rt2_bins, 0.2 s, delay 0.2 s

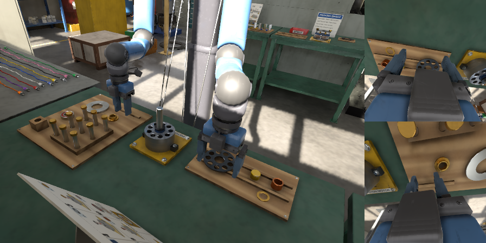R 434 -48 57, 0 1 -100, 5 -100 -1, 43. L 523 409 97, 0 0 -100, 0 -100 0, 94. Base. Camera 956 550 516, -71 -43 -55, -55 83 5

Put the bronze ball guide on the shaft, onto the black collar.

0 130 118 124 128 128 128 137 128 128 128 128 128 128 0 128 128 128
